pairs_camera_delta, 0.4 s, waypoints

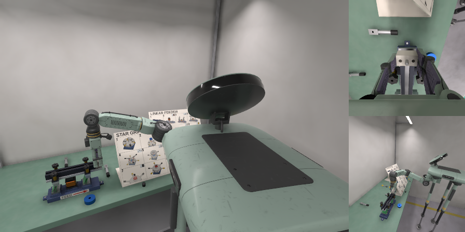R -410 239 1001, -2 94 34, 46 31 -83, 45. Base. Camera 1580, 3 -94 -33

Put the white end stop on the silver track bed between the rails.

position x=+0 y=+6 z=+2 grip=-9
